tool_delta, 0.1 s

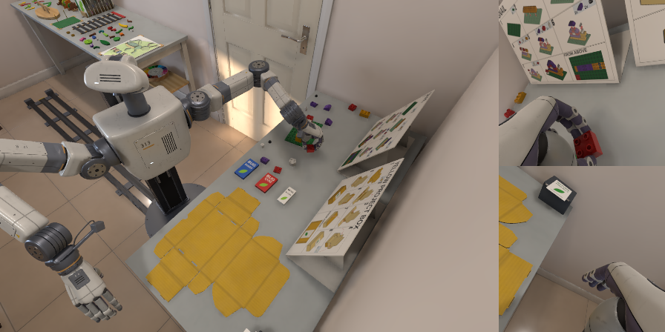R -420 800 190, 0 100 0, 66 0 -75, 96, tips 15 -12 123, 21 106 124, 4 106 125, -13 107 122, -28 104 102. L 256 868 803, 0 100 0, -100 0 -8, 26, tips 14 -25 124, 24 -65 125, 6 -66 125, -10 -40 61, -21 -40 55. Base. Camera 930, -2 78 63, 100 2 0

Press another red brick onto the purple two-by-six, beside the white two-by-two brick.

R500500500500500500500 L442500485500501529485t504467487i497517494m499514495r500500498l501500500 B500500500
